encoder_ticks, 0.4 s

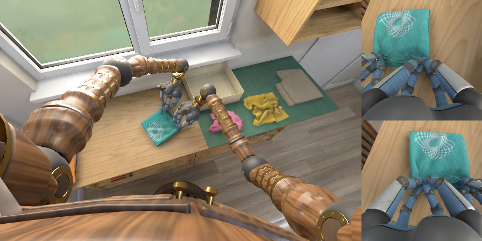R joints 17 21 -50 82 53 -94 35, 537 96 887, -32 50 -80, 94 11 -31, 1, tips 0 -10 178, 10 1 179, 0 10 178, -12 3 176. L joints 14 68 -113 48 94 -95 -51, 640 196 886, -52 29 -80, 7 95 30, 0, tips 0 7 181, 9 -3 183, -3 -6 177, -15 1 176. Torso joints 541. Base. Camera 102 11 1766, 46 7 -88, 15 -99 0
2237,2291,1479,2983,2653,974,2448,1,0,-10,178,10,1,179,0,10,178,-12,3,176,2209,2820,758,2597,3112,972,1469,0,0,7,181,9,-3,183,-3,-6,177,-15,1,176,541,0,0,2048

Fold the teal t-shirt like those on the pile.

2239,2294,1481,2976,2655,974,2441,0,0,15,161,-26,0,150,0,-25,151,16,0,154,2193,2816,763,2568,3113,971,1456,0,0,-24,160,-37,0,149,0,26,151,16,0,154,541,0,0,2048
